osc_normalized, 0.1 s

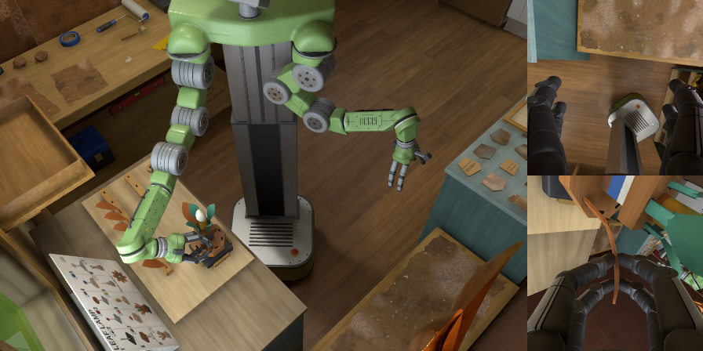R 545 -154 197, -33 74 -58, -74 17 65, 0, tips 18 -5 146, 18 9 146, -18 9 146, -18 -6 145. L 237 534 209, 8 19 -98, 77 -64 -6, 126, tips 18 74 147, 18 -74 147, -18 -74 147, -18 74 147. Base. Camera 1251 163 1540, -60 -8 -80, -6 100 -6

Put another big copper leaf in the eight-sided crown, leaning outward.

[-0.003, -0.006, 0.001, 0.030, -0.007, 0.000, 1.00, 0.000, 0.000, 0.000, 0.000, 0.000, 0.000, 0.000, 0.000, 0.000, 0.000, 0.000, 0.000, -0.002, 0.001, 0.000, 0.000, 0.000, 0.000, -1.00, 0.000, 0.000, 0.000, 0.000, 0.000, 0.000, 0.000, 0.000, 0.000, 0.000, 0.000, 0.000, 0.000, 0.000, 0.000]
